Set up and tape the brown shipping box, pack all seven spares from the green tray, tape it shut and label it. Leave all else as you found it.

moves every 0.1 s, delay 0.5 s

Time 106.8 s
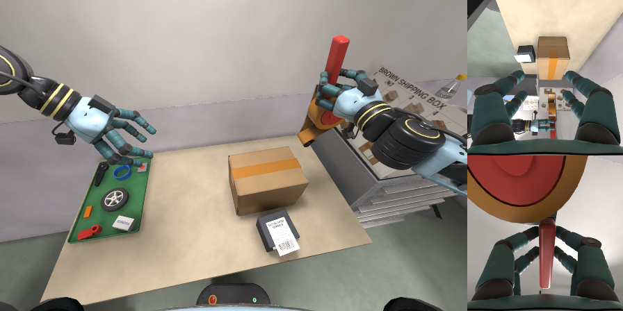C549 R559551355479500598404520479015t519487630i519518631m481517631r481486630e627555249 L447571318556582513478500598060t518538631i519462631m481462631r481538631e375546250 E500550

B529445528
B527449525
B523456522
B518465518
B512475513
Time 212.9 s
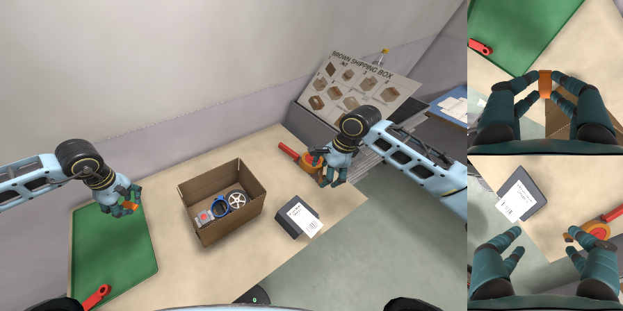C550 R576622334500600499499501600069t519457631i519542631m481543631r481457631e615573269 L422625308499600500529500596015t519515630i519484631m481484631r481515631e373557246 E500550

L586499527501468499500
L583499532501468499500
L578504534501474499500
L571513533501483499500
L555527529502491499500
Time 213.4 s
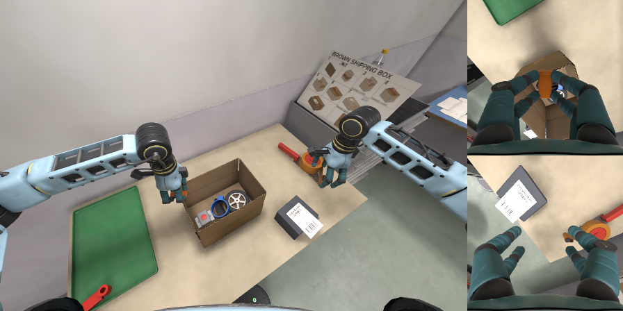C550 R576623334500600499499501600069t519457631i519542631m481543631r481457631e615573268 L459621315499600499485501599015t519515630i519484631m481484631r481515631e389569277 E500550

L535542524
L517555520
L505564519
L500566517
L498565514
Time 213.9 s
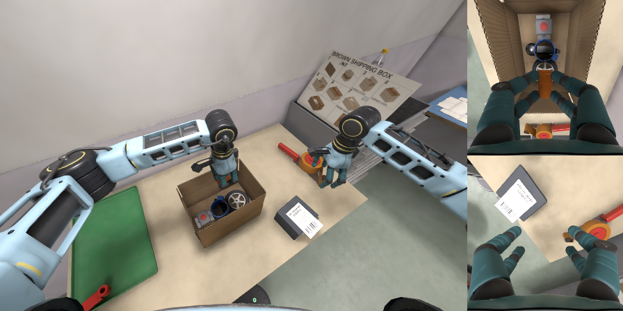C550 R576623334500600499499501600069t519457631i519542631m481543631r481457631e614573268 L493624329499600498450501586015t519515630i519484631m481484631r481515631e422574296 E500550

L497560510
L497553505
L496544502
L496534500
L496524499
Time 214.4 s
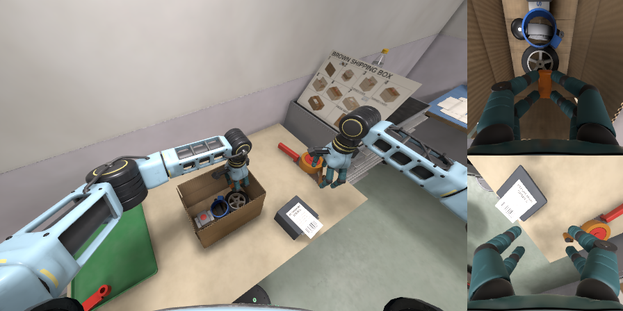C550 R576623334500600499499501600069t519457631i519542631m481543631r481457631e615573268 L501648338499600499448501585015t519515630i519484631m481484631r481515631e437581296 E500550

hold
hold
hold
hold
hold
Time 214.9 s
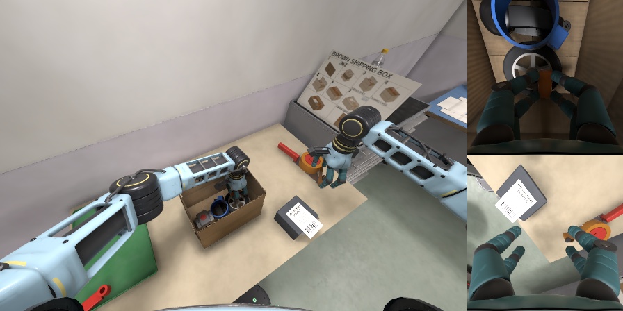C550 R575623334500600499499501600069t519457631i519542631m481543631r481457631e614573268 L501668340499600499448500585015t519515630i519484631m481484631r481515631e446588292 E500550

hold
L498499499
L497499499
hold
Lt500474486i500541469m500541469
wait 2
Lt500486494i500524488m500524488r500477488
